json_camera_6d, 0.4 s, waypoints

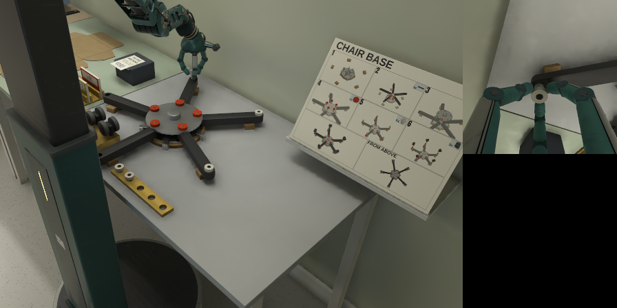R -147 -314 1675, -6 80 60, -76 35 -55, 27, tips 0 -22 152, 19 11 152, -20 11 151. Base. Camera 1640, 4 -79 -61
{"arm": {"position": [-0.147, -0.314, 1.675], "rotation": [0.651, 0.482, -0.586, -0.756, 0.354, -0.550], "gripper": 0.027, "thumb": [0.000, -0.022, 0.152], "index": [0.019, 0.011, 0.152], "middle": [-0.020, 0.011, 0.151]}, "base": [0.000, 0.000, 0.000]}

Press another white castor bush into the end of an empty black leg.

{"arm": {"position": [-0.146, -0.329, 1.664], "rotation": [0.651, 0.483, -0.585, -0.758, 0.379, -0.531], "gripper": 0.032, "thumb": [0.000, -0.023, 0.152], "index": [0.022, 0.012, 0.152], "middle": [-0.021, 0.013, 0.151]}, "base": [0.000, 0.000, 0.000]}
